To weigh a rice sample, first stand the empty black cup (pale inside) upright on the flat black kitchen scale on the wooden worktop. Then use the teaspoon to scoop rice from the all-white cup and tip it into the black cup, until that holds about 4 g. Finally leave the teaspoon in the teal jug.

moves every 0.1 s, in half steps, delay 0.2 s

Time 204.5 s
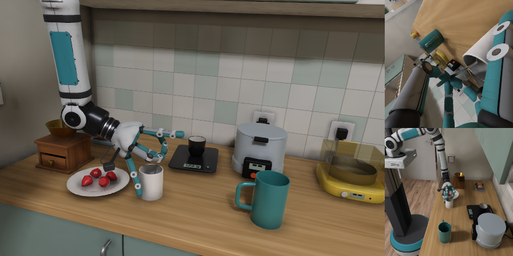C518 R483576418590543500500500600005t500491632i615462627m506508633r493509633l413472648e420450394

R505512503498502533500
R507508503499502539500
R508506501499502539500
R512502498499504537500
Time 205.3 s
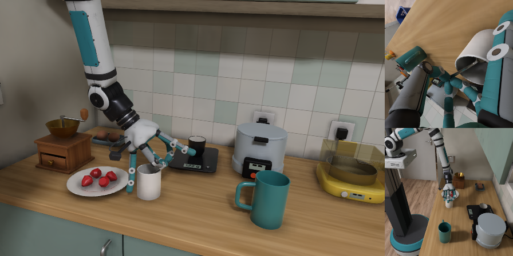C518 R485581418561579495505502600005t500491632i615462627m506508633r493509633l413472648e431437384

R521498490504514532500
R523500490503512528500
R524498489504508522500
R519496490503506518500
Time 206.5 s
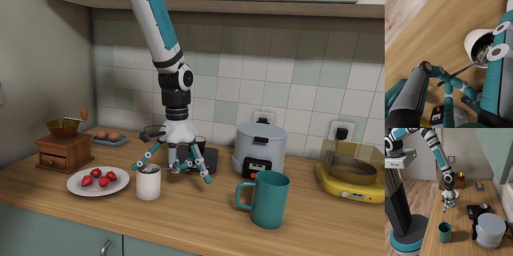C518 R494584413502600497528502596005t500491632i615462627m506508633r493509633l413472648e452440371

R501516492512508534500
R501514494512506534500
R501510496512504534500
R501508496512502530500
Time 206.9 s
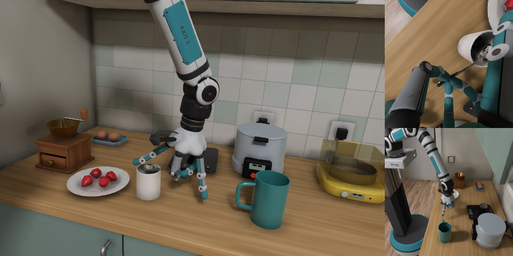C518 R493588412476597506534503594005t500491632i615462627m506508633r493509633l413472648e461448367

R501504496511500524500
R500500498506500513500
R498498498
hold
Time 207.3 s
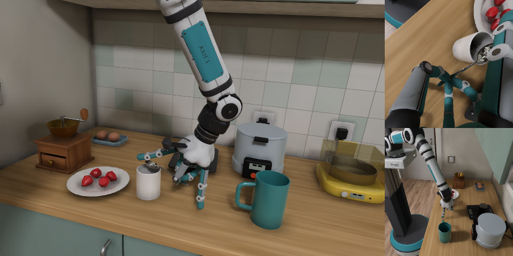C518 R494589412457589514535502594005t500491632i615462627m506508633r493509633l413472648e466456364

hold
hold
hold
R496498499
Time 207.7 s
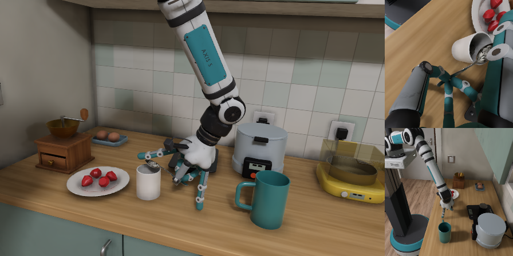C518 R493589412457589514535502594005t500491632i615462627m506508633r493509633l413472648e466456364

hold
R496498499
hold
hold
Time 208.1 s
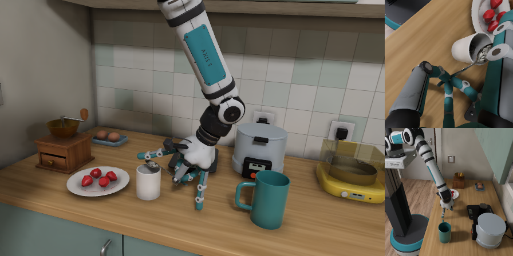C518 R493589412457589514535502594005t500491632i615462627m506508633r493509633l413472648e466456364

hold
R496486503500504500500
R498472509500512498500
R495460519498522498500
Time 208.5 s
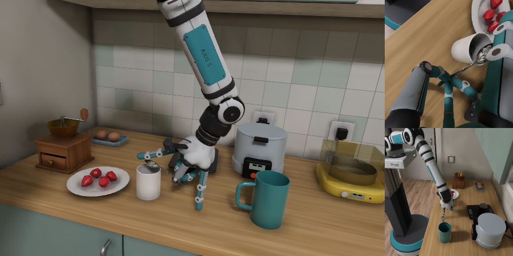C518 R493588412457589514536502593005t500491632i615462627m506508633r493509633l413472648e466455364

R495454527498530498500
R494458532497534496500
R494466534497536496500
R494472534495538497500
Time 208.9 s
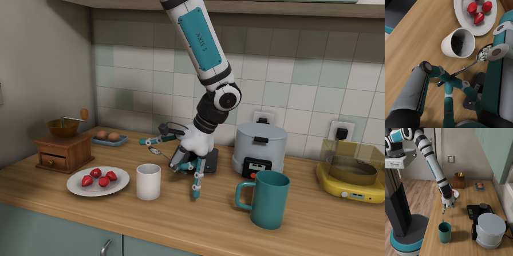C518 R492580418463590521554503584005t500491632i615462627m506508633r493509633l413472648e462446364

R494476534495538497500
R494480536497538496500
R494484534497538496500
R494484534496538499500
